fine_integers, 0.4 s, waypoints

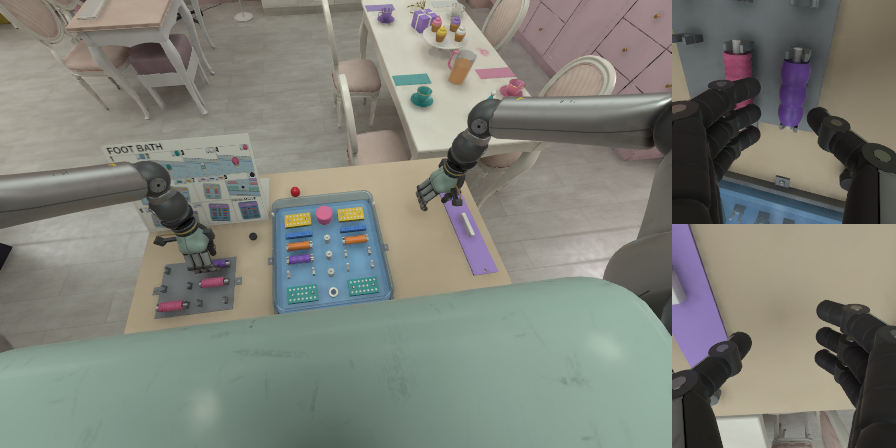R 513 -376 120, 0 1 -100, 0 100 1, 53, tips 0 -36 145, 23 34 147, 0 34 147, -23 34 147. L 419 343 67, -23 0 -97, 97 0 -23, 37, tips 0 28 145, 23 -27 147, 0 -27 147, -23 -27 147. Base. Camera 119 -8 783, 46 -6 -88, -12 -99 0
51254,-37608,11963,-18,31416,82,5279,0,-3634,14515,2303,3396,14679,0,3415,14687,-2303,3364,14682,41889,34294,6744,-20965,-21028,2441,3739,0,2846,14517,2303,-2705,14667,0,-2664,14653,-2303,-2718,14682,0,0,0

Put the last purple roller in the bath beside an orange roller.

51252,-37591,11970,-10,31406,79,5224,0,-3625,14508,2303,3362,14673,0,3382,14681,-2303,3331,14676,42012,34553,4385,-20962,-21029,2446,3717,0,2821,14441,2303,-2600,14670,0,-2674,14647,-2303,-2613,14685,-17,-5,-2
